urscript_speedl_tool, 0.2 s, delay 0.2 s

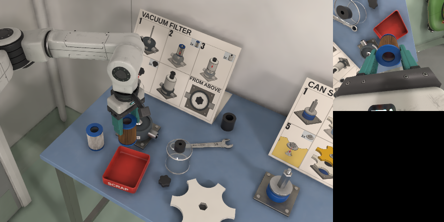R -67 830 701, 0 100 1, -68 1 -73, 55. Camera 1065, 4 74 67, 100 -6 0

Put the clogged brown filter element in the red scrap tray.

speedl(in_tool([-0.001, 0.003, 0.187, -0.01, -0.02, 0.11]), a=5)
rq_move(119)
